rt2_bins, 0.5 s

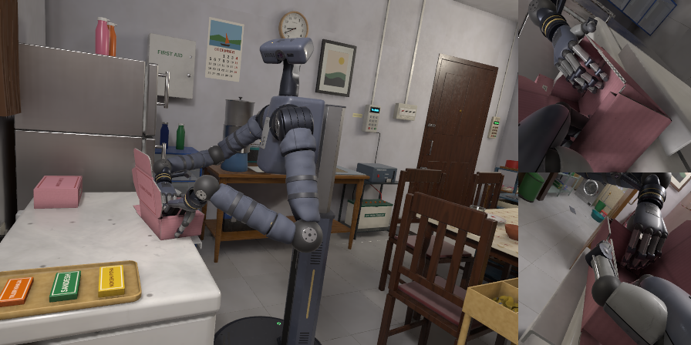R 444 -8 849, -8 29 -95, -27 91 30, 0, tips 75 90 54, 20 100 126, 3 105 126, -12 107 122, -32 102 103. L 402 195 871, 32 0 -95, -36 93 -12, 21, tips 15 -32 123, 21 -68 125, 3 -66 125, -13 -64 121, -28 -64 109. Base. Camera 313 1218 1281, -15 -97 -19, -99 13 10

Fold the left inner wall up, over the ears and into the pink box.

0 128 128 128 128 128 128 252 128 128 128 131 139 125 132 133 125 128 128 128 128 128 128 128 128 128 128 128 128 238 128 128 128 128 128 128 128 128 128 128 128 128 128 128 128 128 128 128
